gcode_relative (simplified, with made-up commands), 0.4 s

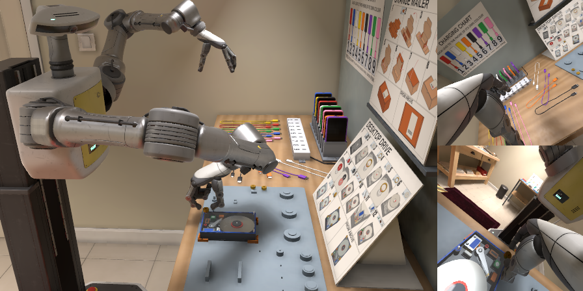R 466 -123 52, -4 1 -100, -100 -7 4, 12, tips 16 31 123, 18 71 124, 6 47 79, -11 43 71. L 451 419 335, 0 0 -100, -100 0 0, 104, tips 9 10 133, 25 -112 135, 6 -113 135, -11 -113 131. Base. Camera 605 -1132 662, -9 92 -38, 100 9 -2

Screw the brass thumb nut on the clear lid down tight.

T1 G91 G1 X-1.7 Y-1.3 Z0.2 A0.3 B0.4 C51.6 S12.3
T1 M100 (middle) -0.1 0.1 1.6
T2 G91 G1 X-0.3 Y0.2 Z0.1
